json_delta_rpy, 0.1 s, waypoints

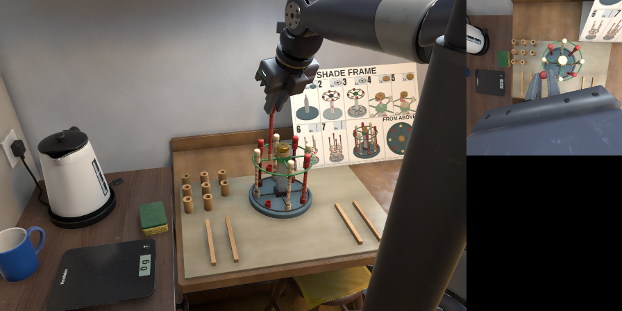R 440 279 308, 34 25 -90, 60 -80 0, 14. Base. Camera -265 261 623, 84 13 -53, 14 -99 -2

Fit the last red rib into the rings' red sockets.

{"arm": {"position": {"x": 0.0, "y": 0.0, "z": -15.0}, "rotation": {"roll": 0.0, "pitch": 0.1, "yaw": 0.4}, "grip": 0.00}, "base": {"forward": -0.1, "left": -0.4, "turn_left": 0.0}}
